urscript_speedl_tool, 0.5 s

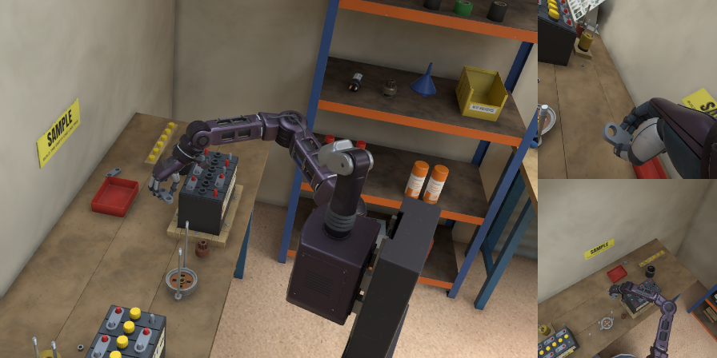R -165 1012 1241, 0 100 0, -90 0 -44, 20, tips 12 22 104, 20 54 105, 5 56 105, -8 34 48, -18 35 43. Base. Camera 2011, 8 59 80, 99 -13 0

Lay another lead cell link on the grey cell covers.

speedl(in_tool([-0.111, -0.194, -0.031, 0.01, 0.01, 0.62]), a=5)
rq_move(240)
set_thumb([0.000, 0.000, 0.000])
set_index([0.000, 0.000, 0.000])
set_middle([0.000, 0.000, 0.000])
set_ring([0.000, 0.000, 0.000])
set_little([0.000, 0.000, 0.000])
set_base([0.000, 0.000, 0.000])
